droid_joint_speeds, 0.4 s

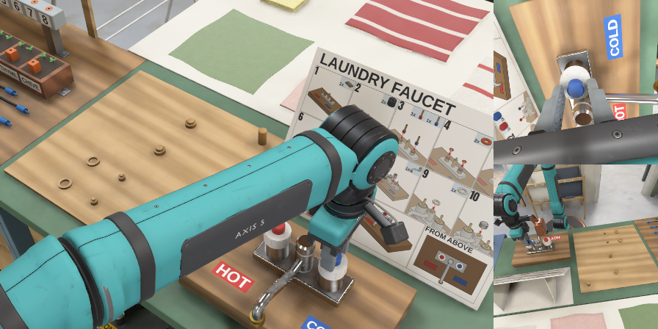R joints 23 -8 107 0 82 -106, 527 -202 135, 0 0 -100, -99 13 0, 31. Camera 4 -327 873, 61 32 -72, 47 -88 0

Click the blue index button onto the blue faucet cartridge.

[0.00, 0.00, -0.07, 0.00, 0.07, 0.00, 0.72]
